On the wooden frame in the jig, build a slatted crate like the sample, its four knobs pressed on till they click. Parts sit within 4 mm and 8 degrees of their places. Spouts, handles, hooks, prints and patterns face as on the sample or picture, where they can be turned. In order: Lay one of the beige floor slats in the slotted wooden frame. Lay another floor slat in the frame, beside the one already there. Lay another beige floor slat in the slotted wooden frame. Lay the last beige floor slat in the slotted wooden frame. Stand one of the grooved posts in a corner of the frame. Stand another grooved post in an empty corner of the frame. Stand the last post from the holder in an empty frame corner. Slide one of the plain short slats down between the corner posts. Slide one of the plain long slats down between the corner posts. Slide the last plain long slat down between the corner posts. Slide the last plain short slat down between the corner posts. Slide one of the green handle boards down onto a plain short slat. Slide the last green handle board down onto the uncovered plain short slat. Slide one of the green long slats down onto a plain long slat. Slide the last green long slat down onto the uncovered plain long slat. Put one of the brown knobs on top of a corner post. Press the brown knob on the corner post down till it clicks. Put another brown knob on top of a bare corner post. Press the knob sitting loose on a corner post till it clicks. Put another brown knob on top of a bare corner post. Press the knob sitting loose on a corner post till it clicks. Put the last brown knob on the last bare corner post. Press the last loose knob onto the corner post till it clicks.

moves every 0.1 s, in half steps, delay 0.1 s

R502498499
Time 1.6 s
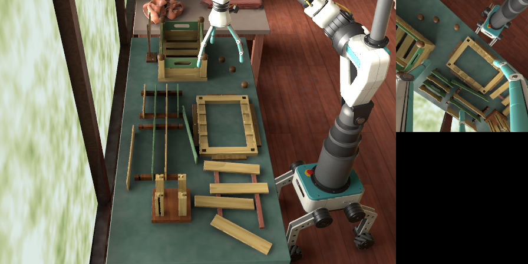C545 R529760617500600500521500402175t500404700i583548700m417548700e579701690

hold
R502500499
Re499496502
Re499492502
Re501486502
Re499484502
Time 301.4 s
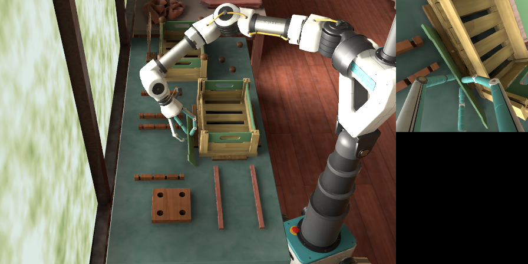C545 R504825572544590503550478417021t500478699i504502695m480511700e539719615

Ri493497497
hold
hold
R504494499i495498498
R504488499
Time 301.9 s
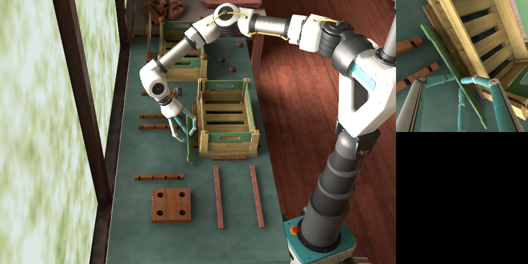C545 R504825572544590503550478417020t500477700i503501694m480511700e539719615

R504478499
R504468499
R504454499
R504436501
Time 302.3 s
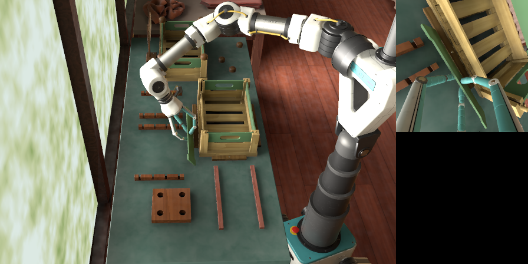C545 R504822573544590503550478417020t500477700i502501694m479510700e539717617

R505408504499500504500
R510382507500500506500
R515368513498500514500
R523368521498500520500e549438575
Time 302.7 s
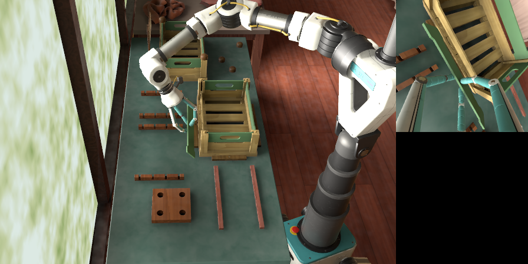C545 R504810573542591503551478417020t500477700i502501694m479510700e541712621

R531388530498502529500e565444590
R537412538498502535500e577464598
R542442542497502539500
R541464544496500541500
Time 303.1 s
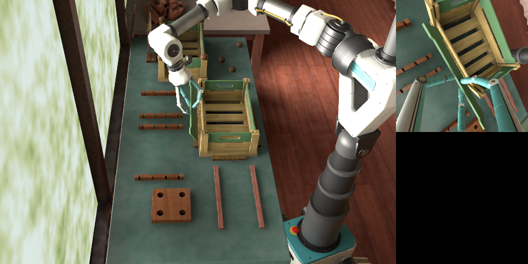C545 R507791578528596501553485416020t500477700i502501694m479510700e551702636

R543482544496500541500
R543494544498500541500
R544502542498502541500
R540508539499502539500
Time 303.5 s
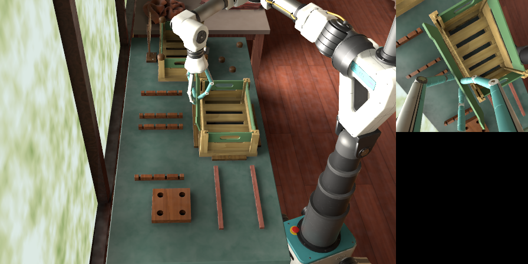C545 R512787585504600499555497417020t500477700i502501694m479510700e567704652

R534514533498502535500
R529520528498500529500
R520524518499500518500
R514524510499500510500
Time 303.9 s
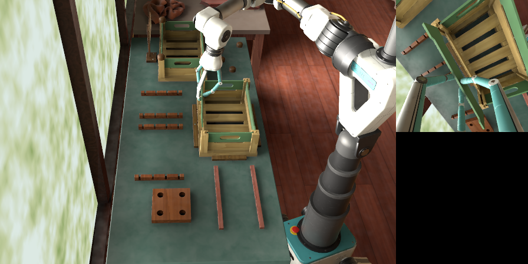C545 R517790592481598498554508416020t500477700i502501694m479510700e586713664

R508516502500500506500
hold
R504500499
hold
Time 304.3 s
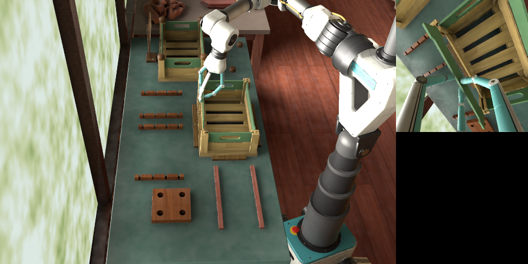C545 R518793593478597498553510416020t500477700i502501694m479510700e588714664

hold
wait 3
R501498496
hold
hold
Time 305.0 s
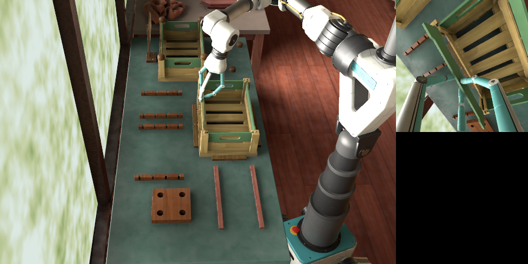C545 R518793593478597498553510416020t500477700i502501694m479510700e588714665

hold
hold
R504500499501498502500
R506504500501494504500
hold
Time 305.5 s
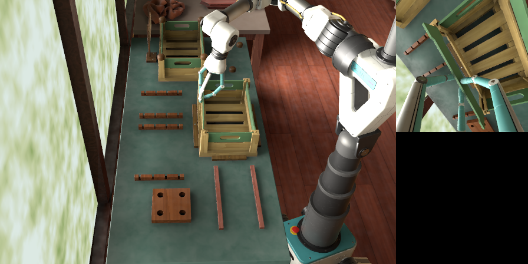C545 R517793593477597498554511417020t500477700i502501694m479510700e588714665

R506504500501494502500
R502504499
R502506499
R502506499
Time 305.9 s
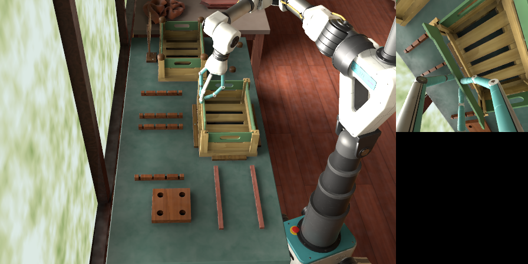C545 R518795593476597498556512418020t500477700i502501694m479510700e588715665

R502508499
R502508499
R503510497
hold
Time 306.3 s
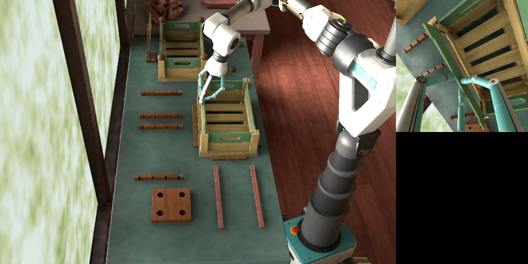C545 R518797593476597498556512418020t500477700i502501694m479510700e588715665

hold
R502498499
hold
hold
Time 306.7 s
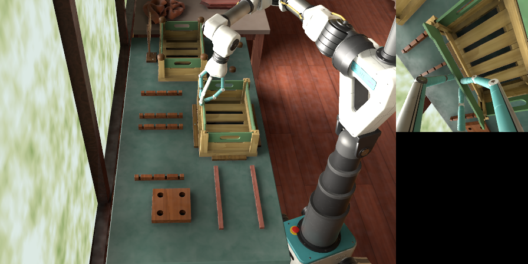C545 R518797593476597498556512418020t500477700i502501694m479510700e588715665

R502512499
R502526499
R502544499
R502552499
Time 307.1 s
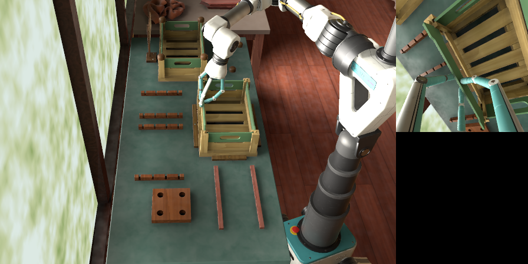C545 R518801593476597498556512418020t500477700i502501694m479510700e587714664

R502544499
R504532499
R502514499499500502500
hold
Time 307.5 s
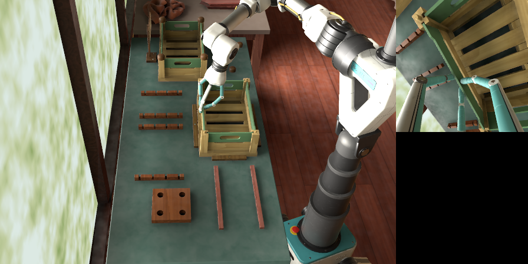C545 R518807593476597498556512418020t500477700i502501694m479510700e586714664

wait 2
Ri498499499m501500500
R501496498i500500501m500499500
Rt500499500i501501500m499501500
Rt500498500i501501500m498501500
